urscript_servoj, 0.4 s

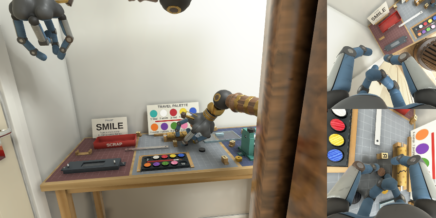R joints -18 -5 7 96 23 -58 52, 620 -53 22, 46 41 -78, 67 -74 0, 29, tips 0 -22 179, 50 0 179, 0 27 179, 26 0 113. L joints -34 74 86 136 -58 -108 -4, 542 433 448, 39 0 -92, 0 -100 0, 30, tips 0 22 179, 50 0 179, 0 -27 179, 26 0 114. Torso joints 537. Camera -128 247 402, 94 -25 -25, -27 -96 -6
servoj([-0.3175, -0.0951, 0.1307, 1.6689, 0.4002, -1.0099, 0.9142]) # right
rq_move(217) # right
set_thumb([0.000, -0.022, 0.179]) # right
set_index([0.050, 0.000, 0.179]) # right
set_middle([0.000, 0.027, 0.179]) # right
set_ring([0.026, 0.000, 0.113]) # right
servoj([-0.6006, 1.2858, 1.4959, 2.3791, -1.0096, -1.8775, -0.0650]) # left
rq_move(216) # left
set_thumb([0.000, 0.022, 0.179]) # left
set_index([0.050, 0.000, 0.179]) # left
set_middle([0.000, -0.027, 0.179]) # left
set_ring([0.026, 0.000, 0.114]) # left
set_torso([0.537])

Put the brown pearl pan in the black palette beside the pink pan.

servoj([-0.3172, -0.0955, 0.1310, 1.6685, 0.4003, -1.0087, 0.9132]) # right
rq_move(230) # right
set_thumb([0.000, -0.017, 0.178]) # right
set_middle([0.000, 0.021, 0.176]) # right
set_ring([0.026, 0.000, 0.114]) # right
rq_move(217) # left
set_index([0.049, 0.000, 0.179]) # left
